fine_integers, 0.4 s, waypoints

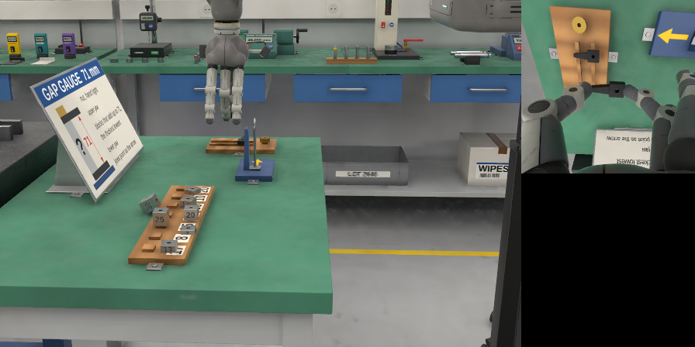R 595 -237 964, 1 0 -100, 1 100 0, 46, tips 0 -36 175, 30 105 172, 0 33 178, -30 105 172. Base. Camera 441 1365 1298, 5 -95 -30, -100 -5 -1
59539,-23694,96382,194,31283,-11,4614,0,-3631,17534,3034,10481,17160,0,3313,17777,-3034,10480,17160,0,0,0

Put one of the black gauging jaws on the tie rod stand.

55138,-14883,101382,307,31404,-43,3151,0,-2167,17153,3034,9891,17519,0,1014,17079,-3034,9891,17520,84,0,-3
